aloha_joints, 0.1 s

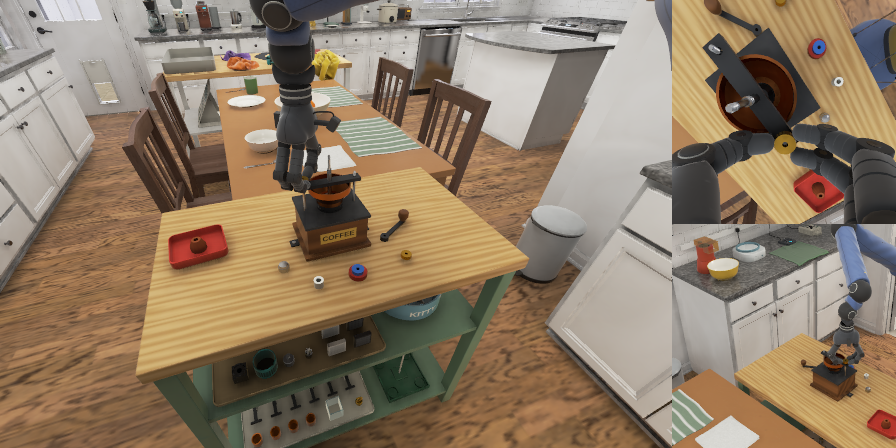R joints 129 12 -119 98 -66 35 16, 745 41 171, -1 0 -100, -92 38 0, 19, tips 0 -23 158, 15 19 160, -15 19 159. Torso joints 497. Base. Head -3 38. Camera 143 -7 525, 79 -3 -62, -4 -100 0
[2.249, 0.209, -2.069, 1.705, -1.156, 0.613, 0.274, 0.13, 0.000, -0.023, 0.158, 0.015, 0.019, 0.160, -0.015, 0.019, 0.159, 0.497, 0.000, 0.000, 0.000, -0.044, 0.660]

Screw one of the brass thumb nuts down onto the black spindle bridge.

[2.284, 0.191, -2.120, 1.711, -1.094, 0.638, -0.151, 0.12, 0.000, -0.022, 0.158, 0.015, 0.019, 0.160, -0.015, 0.019, 0.159, 0.497, 0.000, 0.000, 0.000, -0.041, 0.661]
